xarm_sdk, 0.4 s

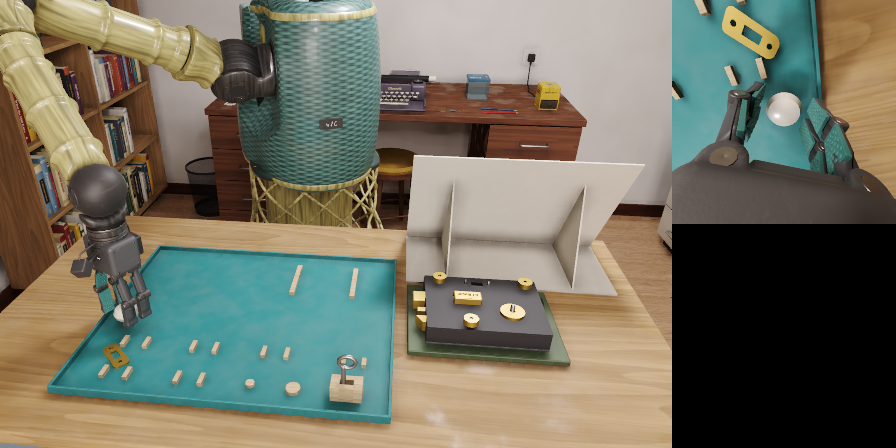R 632 -489 47, 0 0 -100, -77 -64 0, 57. Base. Camera 1492 -305 641, -85 21 -48, 24 97 0
arm.set_servo_cartesian([632.2, -489.2, 47.0, 179.9, 0.1, -50.1])
arm.set_gripper_position(432)
base.move(0.0, 0.0, 0.0)

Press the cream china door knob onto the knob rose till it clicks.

arm.set_servo_cartesian([631.8, -489.0, 40.5, 179.9, 0.0, -50.1])
